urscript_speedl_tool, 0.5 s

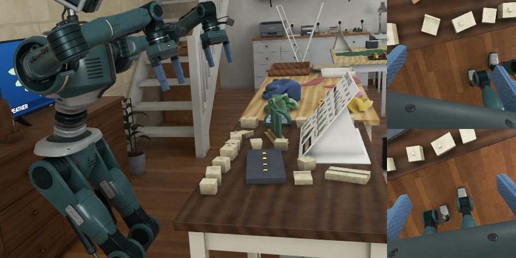R -75 207 1312, 25 96 -10, -35 0 -94, 110. L 92 208 1762, 21 96 -17, -65 0 -76, 110. Base. Camera 522, -2 26 97, 100 7 0

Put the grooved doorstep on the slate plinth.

speedl(in_tool([0.000, 0.000, 0.000, 0.00, 0.00, 0.00]), a=5) # right
rq_move(0) # right
speedl(in_tool([0.000, 0.000, 0.000, 0.00, 0.00, 0.00]), a=5) # left
rq_move(0) # left
set_base([0.295, 0.054, 0.086])
